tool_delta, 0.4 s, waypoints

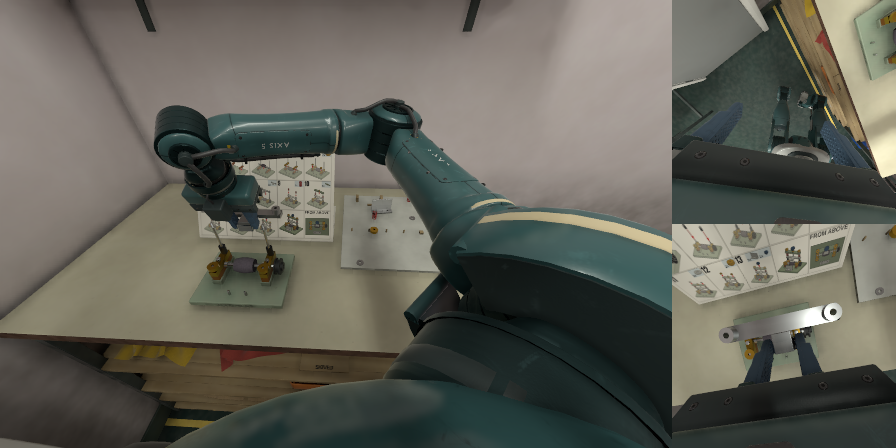R -190 297 360, 2 94 33, 100 0 -5, 31. L -316 165 1, 0 100 0, 74 0 67, 110. Base. Head -42 40. Camera 1330, 0 64 77, 100 0 0

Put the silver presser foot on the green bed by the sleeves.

R477462506500499501469 L499501500 B500500500 E501500
